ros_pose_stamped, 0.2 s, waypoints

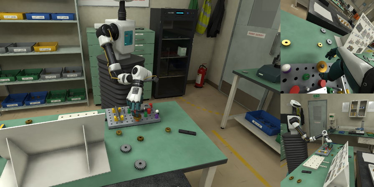R 544 -350 86, 3 1 -100, 50 -86 0, 58, tips 15 10 125, 23 83 126, 6 83 125, -10 41 62, -22 39 58. Base. Camera 1146 -947 624, -62 64 -45, 71 71 3
pose: {position: {x: 0.5442, y: -0.3502, z: 0.0860}, orientation: {x: -0.965, y: -0.261, z: -0.016, w: 0.003}}
gripper: {position: 0.0576}
thumb: {thumb_x: 0.0149, thumb_y: 0.0103, thumb_z: 0.1246}
index: {index_x: 0.0235, index_y: 0.0827, index_z: 0.1257}
middle: {middle_x: 0.0061, middle_y: 0.0830, middle_z: 0.1254}
ring: {ring_x: -0.0099, ring_y: 0.0410, ring_z: 0.0621}
little: {little_x: -0.0215, little_y: 0.0387, little_z: 0.0583}
base: {forward: 0.0000, left: 0.0000, turn_left: 0.000}

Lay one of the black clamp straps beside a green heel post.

pose: {position: {x: 0.5442, y: -0.3500, z: 0.0858}, orientation: {x: -0.965, y: -0.261, z: -0.016, w: 0.003}}
gripper: {position: 0.0580}
thumb: {thumb_x: 0.0150, thumb_y: 0.0100, thumb_z: 0.1246}
index: {index_x: 0.0235, index_y: 0.0837, index_z: 0.1257}
middle: {middle_x: 0.0061, middle_y: 0.0820, middle_z: 0.1254}
ring: {ring_x: -0.0099, ring_y: 0.0410, ring_z: 0.0645}
little: {little_x: -0.0213, little_y: 0.0388, little_z: 0.0587}
base: {forward: 0.0002, left: 0.0000, turn_left: 0.000}
